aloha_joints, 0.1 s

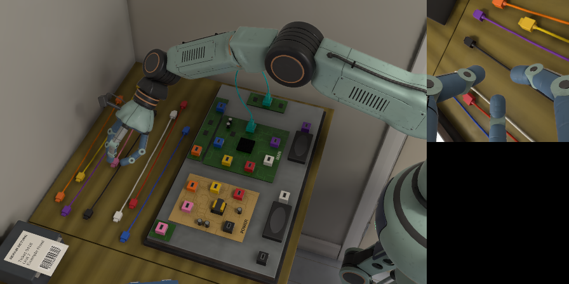R joints 6 68 49 56 56 58, 737 97 897, 29 65 -70, 1 -73 -68, 31, tips 0 -24 147, 20 12 147, -21 12 147. Torso joints 306. Base. Camera 247 784 1907, 21 -61 -76, -94 -33 0
[0.098, 1.181, 0.855, 0.974, 0.978, 1.016, 0.22, 0.000, -0.024, 0.147, 0.020, 0.012, 0.147, -0.021, 0.012, 0.147, 0.306, 0.000, 0.000, 0.000]

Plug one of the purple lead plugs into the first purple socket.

[0.116, 1.290, 0.756, 1.096, 1.025, 1.001, 0.22, 0.000, -0.024, 0.147, 0.020, 0.012, 0.147, -0.021, 0.012, 0.147, 0.306, 0.000, 0.000, 0.000]
